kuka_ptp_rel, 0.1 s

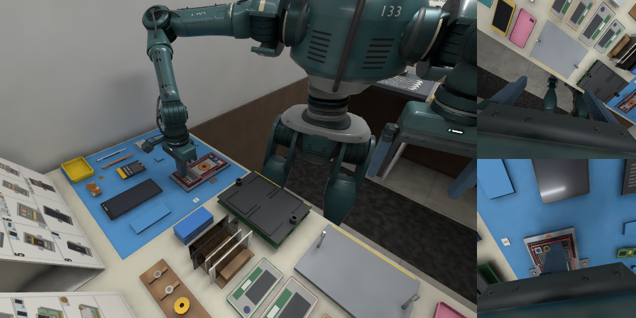R joints 72 78 -110 115 68 -58 64, 319 -372 28, 0 -1 -100, -35 -94 1, 0. L joints 86 45 -76 118 -87 101 -106, 384 159 272, 0 0 -100, 0 -100 0, 110. Torso joints 458. Base. Camera 763 -1 532, -73 -29 -62, -40 92 3

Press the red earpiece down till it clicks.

R: PTP_REL {A1 0.92, A2 1.18, A3 0.73, A4 1.57, A5 0.47, A6 -1.61, A7 -0.21}
R: GRIP(0.3)
L: PTP_REL {A1 0.00, A2 0.24, A3 0.08, A4 0.30, A5 0.05, A6 -0.03, A7 0.06}
